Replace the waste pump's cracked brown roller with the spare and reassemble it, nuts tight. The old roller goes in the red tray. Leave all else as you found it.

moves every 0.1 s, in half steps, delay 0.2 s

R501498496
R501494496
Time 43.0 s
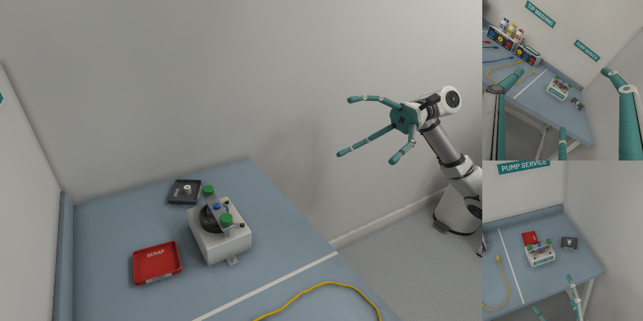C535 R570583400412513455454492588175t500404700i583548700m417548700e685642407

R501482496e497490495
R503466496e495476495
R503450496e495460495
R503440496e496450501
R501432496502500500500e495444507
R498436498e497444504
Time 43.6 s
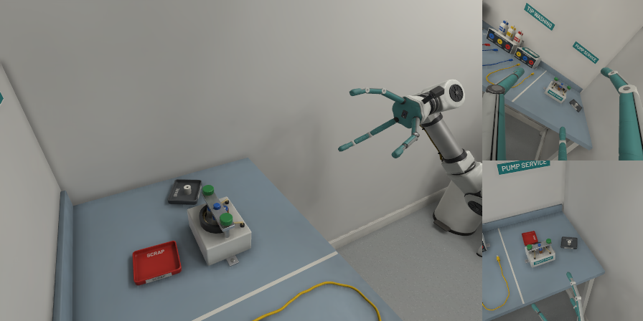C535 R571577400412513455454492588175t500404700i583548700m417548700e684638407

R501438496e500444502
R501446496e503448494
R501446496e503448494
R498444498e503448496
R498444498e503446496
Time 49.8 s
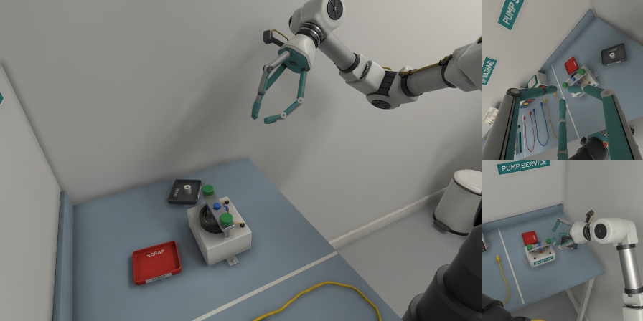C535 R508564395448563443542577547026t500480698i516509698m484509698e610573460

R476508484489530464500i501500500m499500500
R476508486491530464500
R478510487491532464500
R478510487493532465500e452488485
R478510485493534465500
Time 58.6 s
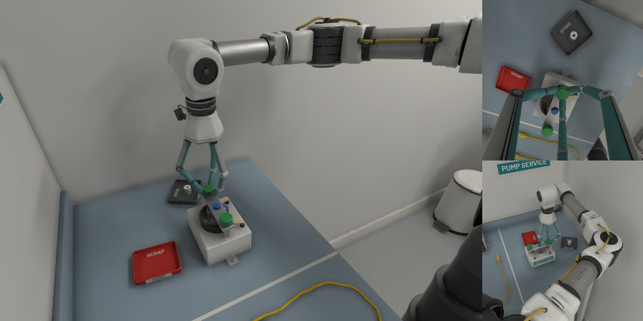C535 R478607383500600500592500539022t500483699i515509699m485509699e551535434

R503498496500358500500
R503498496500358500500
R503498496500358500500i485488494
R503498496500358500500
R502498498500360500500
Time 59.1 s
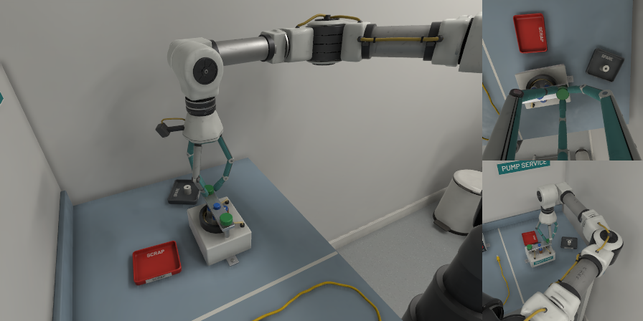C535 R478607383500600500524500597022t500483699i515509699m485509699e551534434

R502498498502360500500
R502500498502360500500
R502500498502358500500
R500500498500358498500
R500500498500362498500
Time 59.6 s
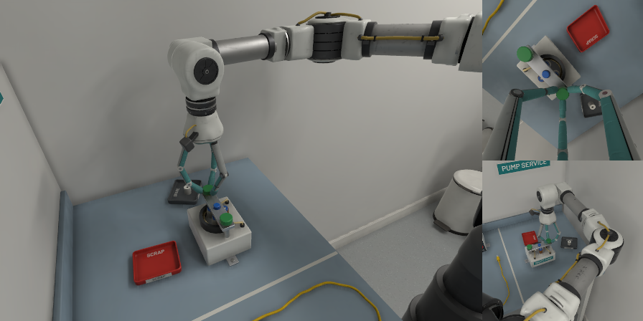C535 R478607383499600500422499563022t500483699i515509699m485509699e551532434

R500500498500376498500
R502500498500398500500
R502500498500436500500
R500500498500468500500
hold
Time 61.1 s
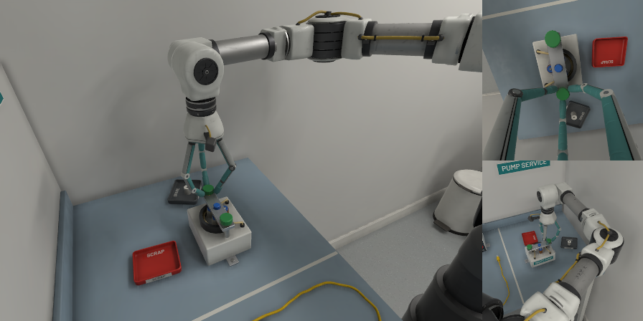C535 R478607383500600500403500523027t500481699i517510699m483510699e551532434

R501498496500634500500t500498500i501501500
R501496496500634500500i501500500m499500500
R502498498500634500500i501500500
R502498498500632500500i501500500
R502498498500632500500
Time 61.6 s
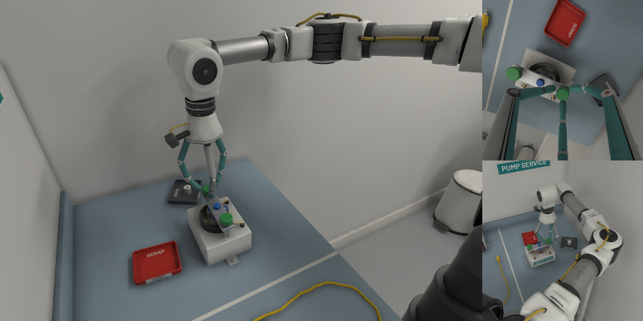C535 R478607382500600500474500597032t500477699i519511699m481511699e550533434

R500498498500632502500
R501498496500634502500
R501498496500634500500
R503496496500634500500
R503498496500632500500
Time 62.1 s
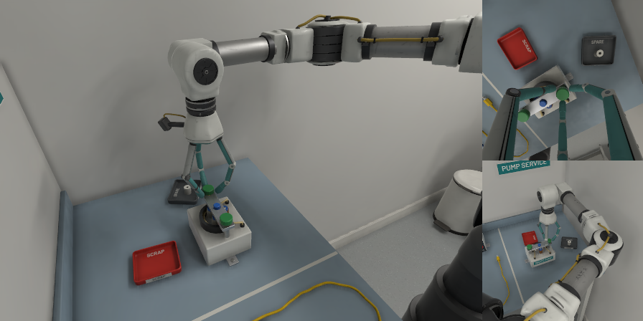C535 R478608383499600500565500576033t500477699i520511700m480511699e551534434

R502498498500632500500
R500498498500634500500
R500498498500634500500
R501498496500634500500
R503498496500632500500
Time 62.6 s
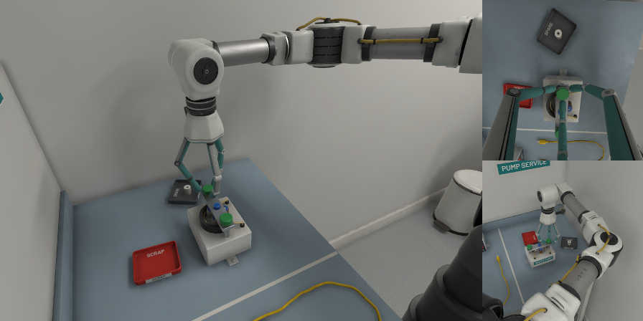C535 R478607383500600500599500489033t500477699i520511700m480511699e551535434

R503498496500632500500
R502498498500634500500e500514498
R500498498500634500500
R500498498500634500500
R501498496500632500500
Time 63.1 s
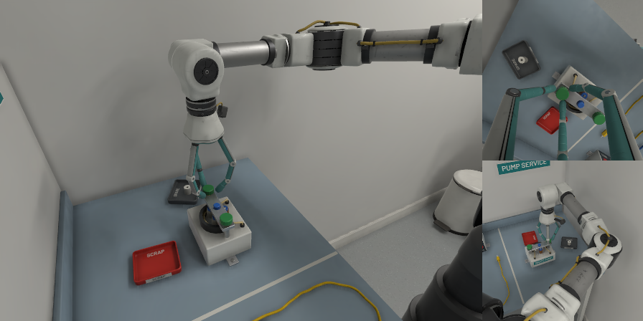C535 R478607383499600500546500411033t500477699i520511700m480511699e551537434

R503498496500632500500
R503498496500630500500
R502498498500616500500
R500498498500596500500
R500498498500560500500
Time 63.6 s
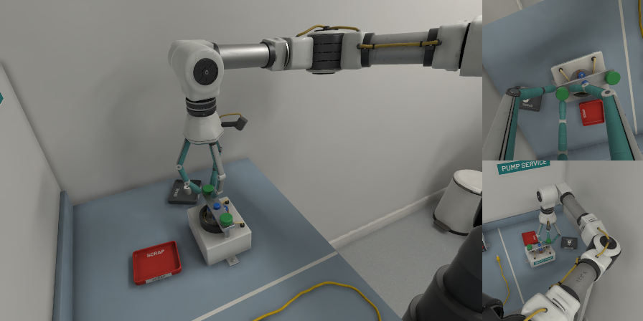C535 R478608383500600500454500411033t500477699i520511700m480511699e551540433

R500498498500530500500
hold
hold
R503498496
hold
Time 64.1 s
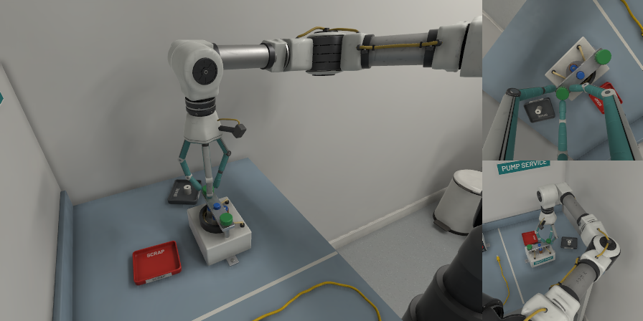C535 R478607383500600500426500432033t500477699i520511700m480511699e551541433

R503498496500498500500t500505500i496497500m504498500
R502498498500494500500
R500498498500484500500i496498500m504498500
R500498498500470500500t500499500i495498500m501500500
R501498496502450500500t500503499i496498499m504498499
R501498496502426500500t500509497i490493496m510494496
R502498498500402500500t500511497i489491495m513493496
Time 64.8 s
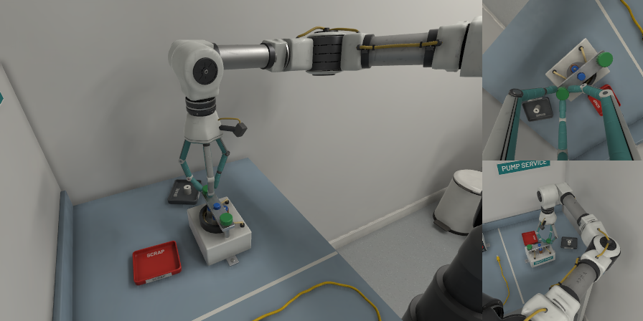C535 R478607383500600500432500427026t500481700i516510700m483510700e551540433

R500498498500384500500
R500496498500372500500
R501498496502366500500m513494496
R501498496502366500500t500510497i489491495
R501498496500366500500
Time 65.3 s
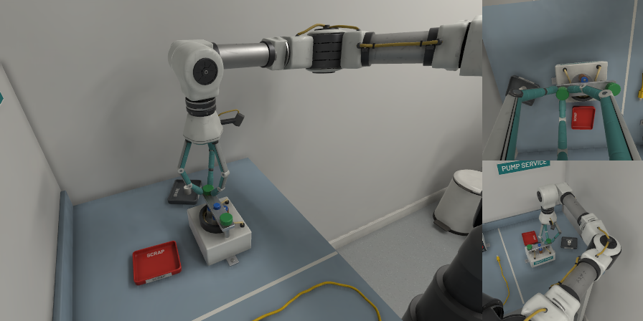C535 R478607383500600500495500400023t500482699i515509699m484509699e551539433

R502498498500366500500i487491495
R502496498500364500500t500511497m512493495
R502496498502364500500i486491495m512492495
R501496496502364500500m513492495
R501498496500364500500i486490495m514492495
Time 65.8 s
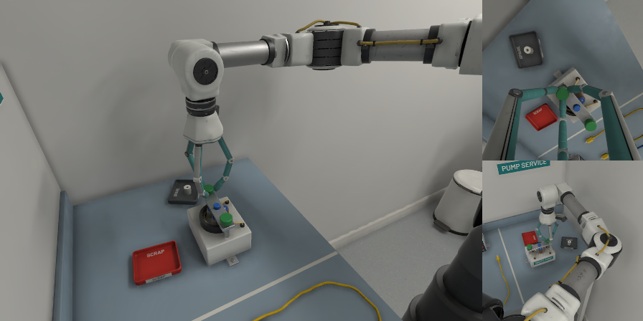C535 R478607383500600500580500440023t500482699i515509699m485509699e551537434

R501498496500366500500t500512496i486489494
R501498496500366500500
R501496496502366500500i485489494
R503496496502364500500m515491494
R503496496500364500500i484488493
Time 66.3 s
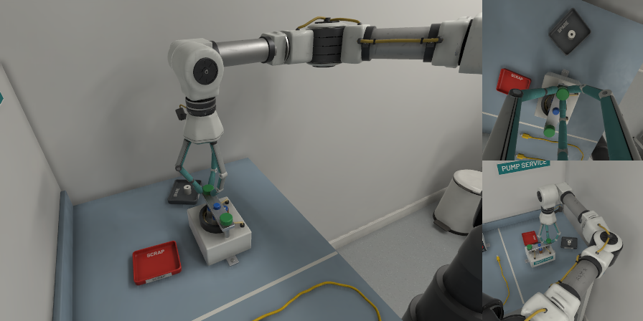C535 R478607383500600500597500525023t500482699i515509699m485509699e551535434

R500496498500364500500t500512496m516490494
R500496498500364500500t500513496i483488493
R501496496500366500500
R501498496500366500500
R501498496500366500500
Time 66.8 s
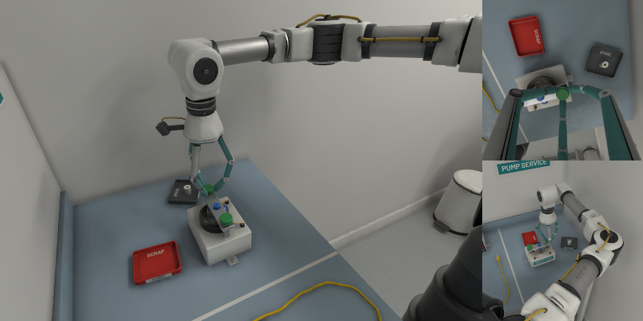C535 R478607383500600500523500597022t500483699i515508699m485509699e551533434

R503498496502364500500
R503496496502364500500
R501496496502364500500
R501496496500366498500
R501496496500366498500
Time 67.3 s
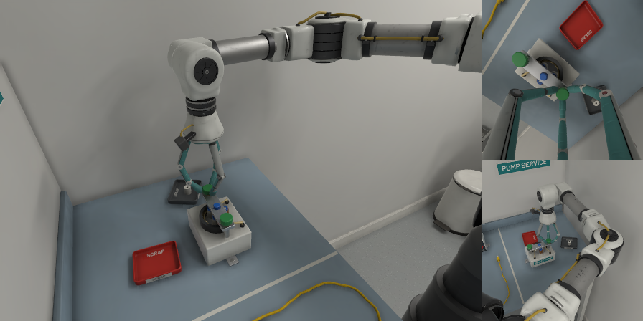C535 R478607383499600500432499573022t500483699i515509699m485509699e551532434

R501498496500374500500
R503498496500390500500
R502496498500420500500
R502496498500454500500
hold
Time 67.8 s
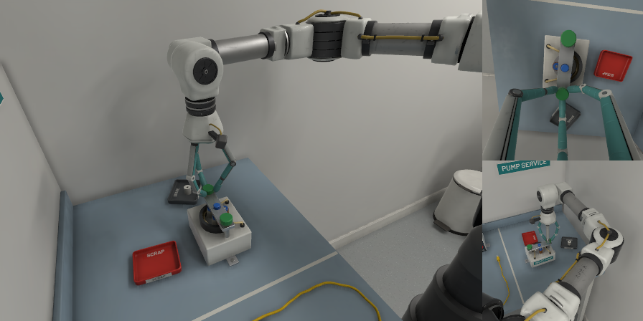C535 R478607383500600500401500488022t500482699i515508699m485509699e550531434

hold
hold
R501498496
R501498496502504500500t500510497i488490495m513493495
R501498496502518500500t500503499i496497499m504498499
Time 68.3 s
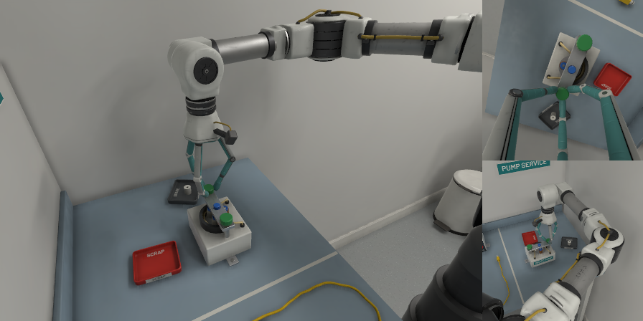C535 R478607383500600500405500468022t500482699i515508699m485509699e551531434

R503498496500538500500t500499500i500501500m499500500
R503498496500572500500t500499500i501501500m499500500
R502498498500602500500t500499500i501502500m498500500
R500498498500624500500t500498500i502502500m498500500
R500498498500632500500t500498500m498501500
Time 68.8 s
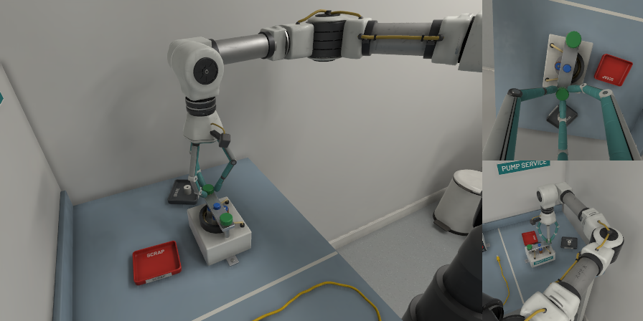C535 R478607383500600500400500495026t500481699i517509699m483510699e550531434

R500498498500634500500i502501500m498501500
R502498498500632500500t500499500
R503498496500632502500t500499500
R503498496500634502500
R503498496500634502500
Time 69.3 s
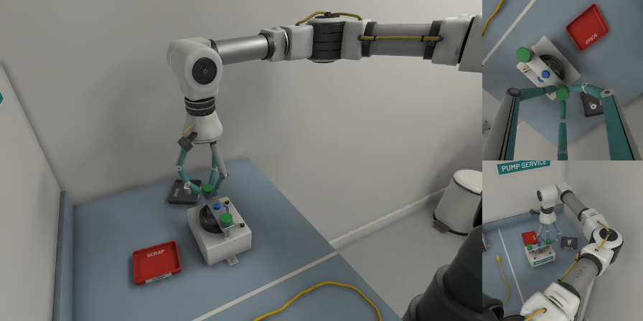C535 R478607383500600500438500578032t500478699i519511700m480511700e550532434

R500498498500634500500t500499501
R500498498500632500500
R500498498500634500500
R503498496500634500500
R503498496500634500500
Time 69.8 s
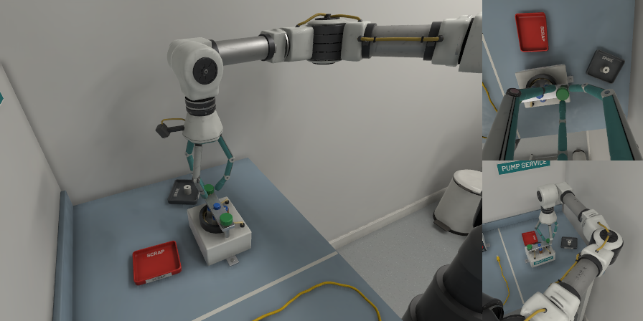C535 R478607383500600500530500595033t500477700i519511700m480511700e551533434

R503496496500632500500
R501496496500632500500
R500498498500634500500
R500498498500634500500
R502498498500634500500
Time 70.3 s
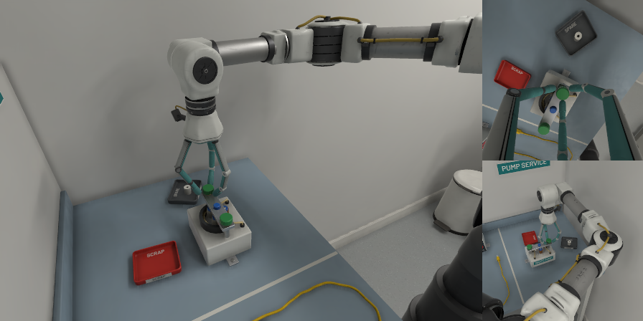C535 R478607383500600500596500529033t500477700i519511700m480511700e551534434

R502498498502632500500e502518498
R503498496502634500500
R501498496500634500500
R501498496500634500500
R502498498500632500500
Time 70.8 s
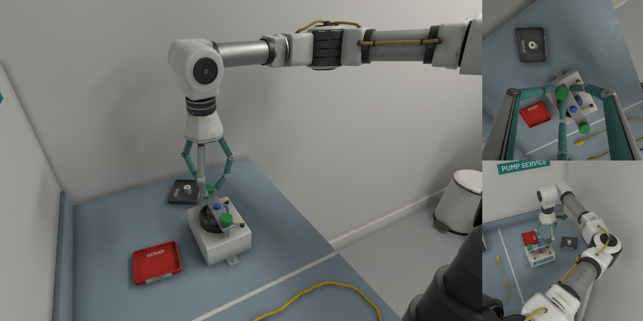C535 R478607383500600500577500436033t500477700i519511700m480511700e551537434

R502498498500632500500
R501498496500634500500
R501498496500634500500
R501498496500630500500
R500498498500616500500
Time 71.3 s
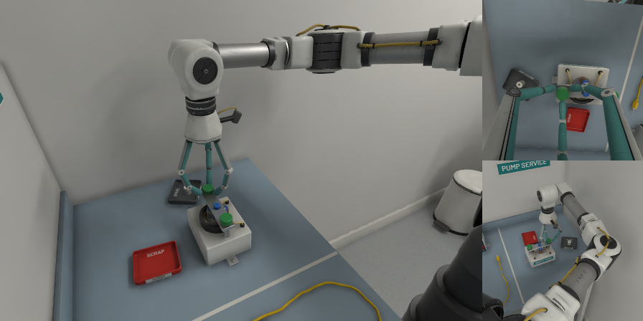C535 R478607383500600500491500400033t500477700i519511700m480511700e551539433

R502498498500596500500
R502498498500562500500
hold
hold
hold
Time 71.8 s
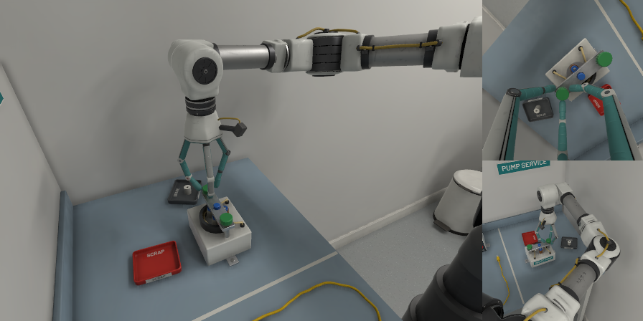C535 R478607383500600500428500431033t500477700i519511700m480511700e551541433

hold
R500498498502496500500t500504500i497499500m503499500
R500498498502490500500t500506500i495498500m505498500
R501498496502476500500t500506500i496497500m504498500
R503498496500460500500t500506500i496497500m504497500
R503498496500436500500t500504499i496497499m503498499
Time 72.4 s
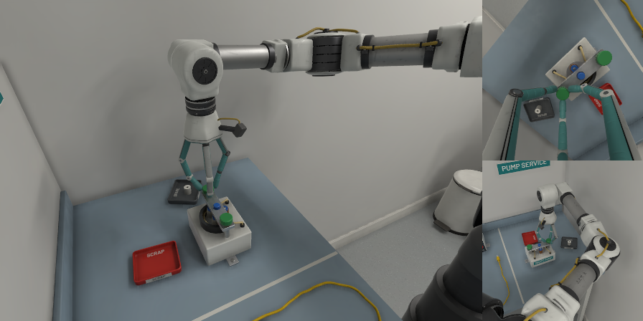C535 R478607383500600500429500430026t500481700i517510700m483510700e551541433

R500498498500414500500t500509496i490494496m511495496
R501498496500392500500t500514494i485490493m518491493
R501498496500378500500t500515495i483489493m519491493
R501496496500370500500
R501496496500366500500t500512497i487491495m515493495
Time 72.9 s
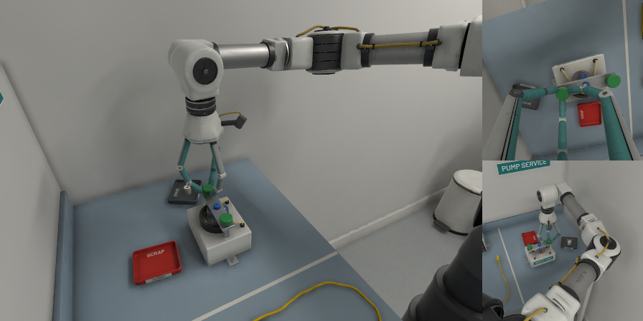C535 R478607383500600500477500403022t500483699i515509699m484509699e551540433

R501496496502364500500t500510497i489492496m513494496
R501496496502364500500
R503498496500364500500
R503498496500366500500
R503496496500366500500
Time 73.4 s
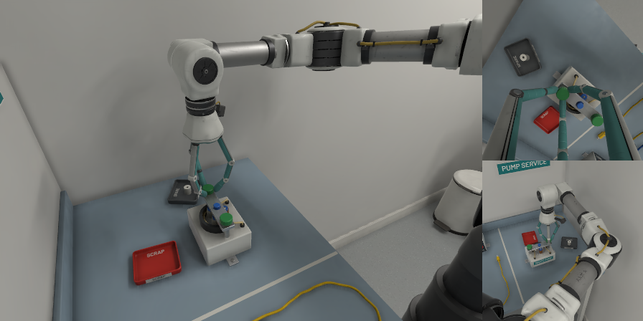C535 R478607383500600500568501427023t500483699i515509699m485509699e551537434

R503496496502364500500
R501496496502364500500
R503498496500364500500
R503498496500366500500
R502498498500366500500
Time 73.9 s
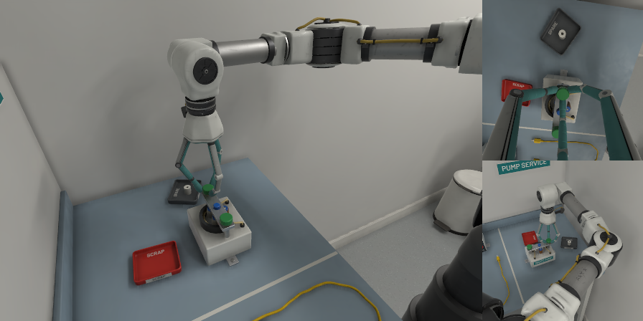C535 R478607383500600500600500506023t500483699i515509699m485509699e551535434

R500496498500366500500
R500496498500364500500
R500496498500364500500
R503498496502364500500
R503498496502366500500
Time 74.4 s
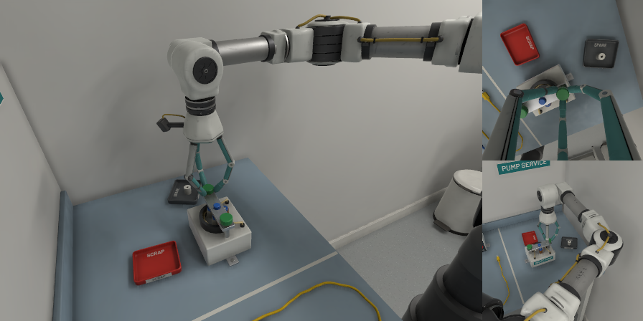C535 R478607383500600500541500591023t500483699i515509699m485509699e551534434

R501498496502366500500
R500498498500366500500
R500496498500364500500
R500496498500364500500
R500498498500364498500
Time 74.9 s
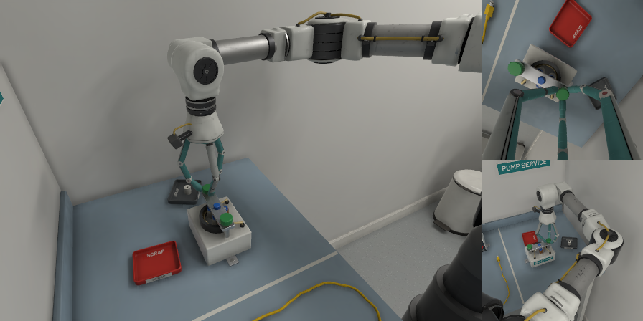C535 R478607383500600500447499585023t500483699i515509699m485509699e551532434

R500498498500366498500
R501496496500368500500
R501496496500382500500
R501498496500404500500
R501498496502438500500
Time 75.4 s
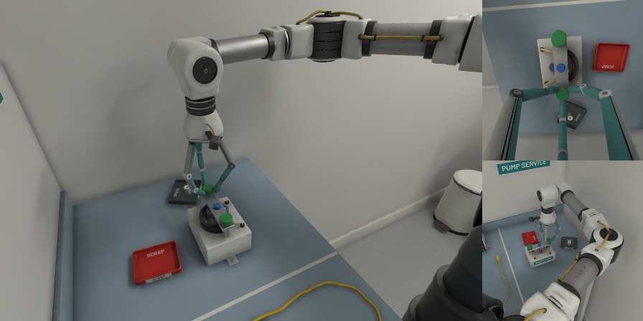C535 R478607383500600500400500503023t500483699i515509699m485509699e550532434

hold
Ri488491495m514494495
R501498496500498500500t500509497i488492495
hold
Rm513494495
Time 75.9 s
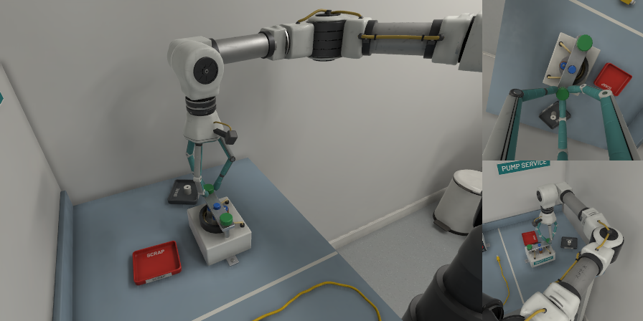C535 R478607383500600501405500468023t500483699i515509699m485509699e550531434

R503496496500510500500t500505499i494496498m507497498
R503496496500526500500t500501500i500500501m500500501
R502498498500554500500t500499500i501501500m499500500
R500498498500588500500t500498500i501501500m499500500
R500498498500614500500i502501499m498500499
R500498498500628500500t500497500i502502500m498501500
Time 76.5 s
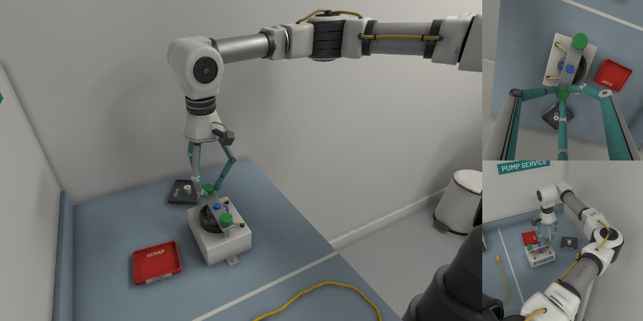C535 R478607383500600500402500481025t500481700i516509700m484510700e550531434

R503498496500632500500i502502500m498501500
R503498496500634500500m498501500
R503498496500634502500t500499500
R502498498500634502500i501500500
R502498498500634500500
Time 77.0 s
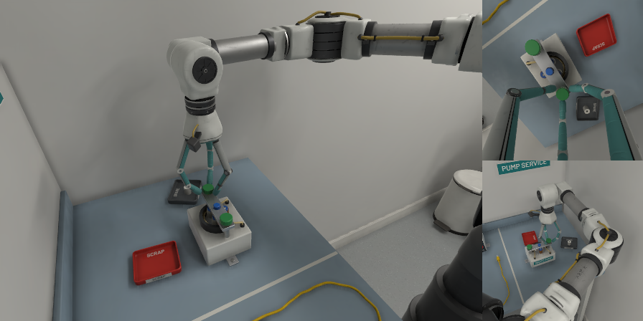C535 R478607383500600500423500564032t500478699i519511699m481511700e550532434

R502498498500634500500
R501498496500632500500
R501498496500632500500
R501498496500632500500
R500498498500634500500
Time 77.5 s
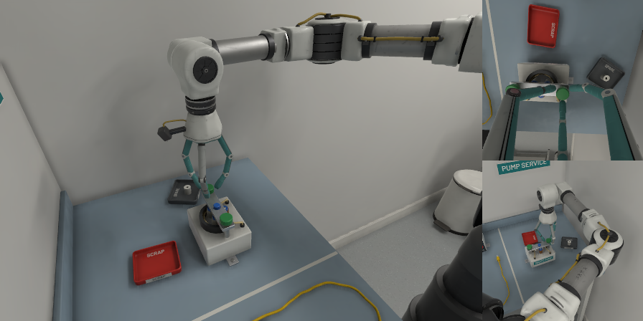C535 R478607383500600500511500599033t500477699i520511700m480511700e551533434

R500498498500634500500
R502498498500634500500
R502498498500634500500
R503498496502634500500
R501498496502634500500
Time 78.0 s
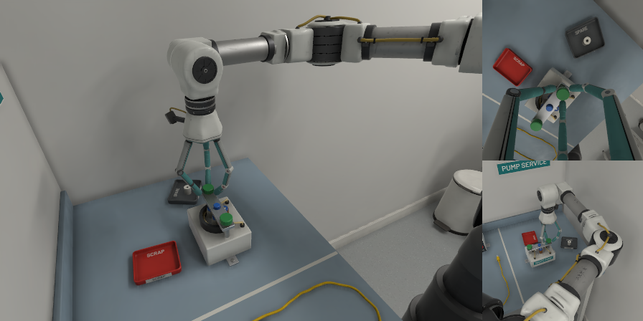C535 R478607383500600500583500555033t500477699i520511700m480511700e551534434

R501498496500632500500
R500498498500632500500
R502498498500634500500
R502498498500634500500
R503498496500634500500
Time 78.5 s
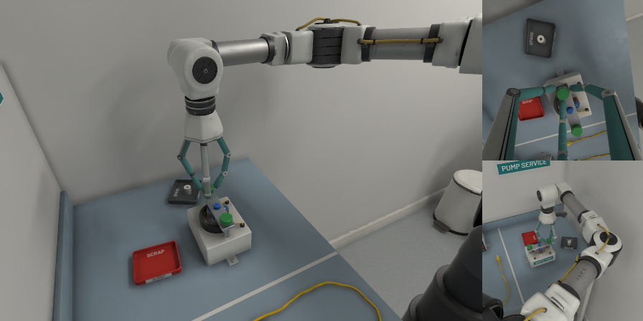C535 R478607383500600500589500454033t500477699i520511700m480511700e551536434

R501496496500632500500
R500496498500632500500
R501498496500634500500
R503498496500634500500e502518498
R503498496500624500500
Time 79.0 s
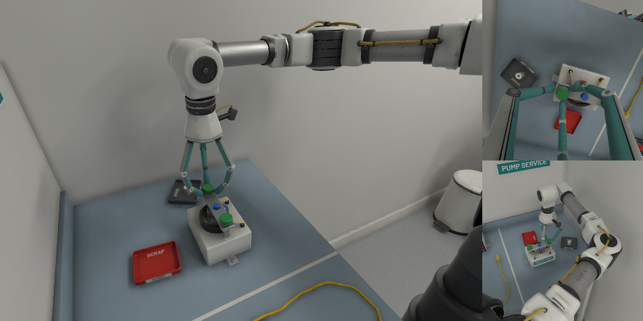C535 R478607383500600500511500401033t500477699i520511700m480511700e551537434

R502498498500608500500
R500498498502578500500
R500498498502544500500
hold
hold
